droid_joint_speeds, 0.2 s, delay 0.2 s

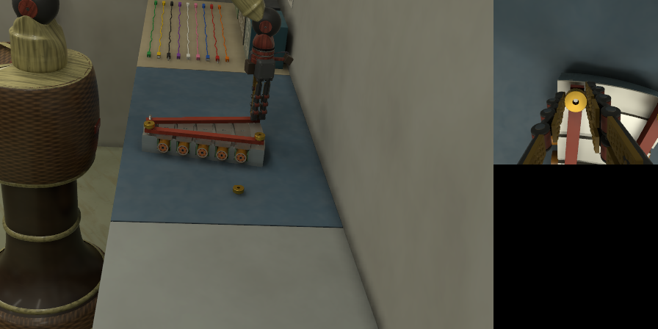R joints 2 30 28 74 1 47 156, 693 -23 97, 0 1 -100, 36 -93 -1, 27. Torso joints 280. Base. Camera 657 -1738 935, 1 86 -51, 99 4 10

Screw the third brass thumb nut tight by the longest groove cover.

[0.01, 0.01, 0.00, -0.01, 0.01, 0.00, 0.00, 0.68, 0.000, 0.000, 0.000, 0.00]
